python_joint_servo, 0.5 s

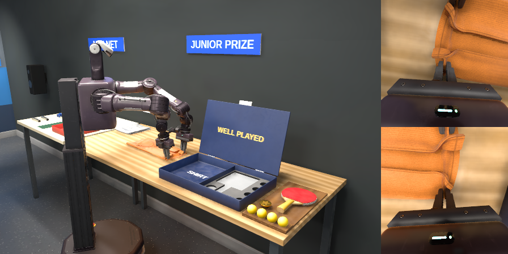R joints 91 31 -112 110 -62 -14 129, 426 -74 818, 15 9 -98, 61 -79 2, 6. L joints 94 -2 -126 58 -58 32 11, 541 -5 818, -14 -10 -99, -58 81 0, 7. Torso joints 706. Base. Camera 113 -1845 1500, 24 93 -27, 97 -25 -1
right.servo_j([1.581, 0.536, -1.959, 1.928, -1.083, -0.253, 2.255])
right.gripper.move(0.006)
left.servo_j([1.648, -0.035, -2.200, 1.012, -1.020, 0.555, 0.191])
left.gripper.move(0.007)
torso.move(0.706)
base.move(0.000, 0.000, 0.000)

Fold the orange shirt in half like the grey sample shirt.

right.servo_j([1.574, 0.520, -1.958, 1.925, -1.087, -0.258, 2.269])
left.servo_j([1.646, -0.017, -2.199, 1.035, -1.020, 0.544, 0.192])
left.gripper.move(0.006)
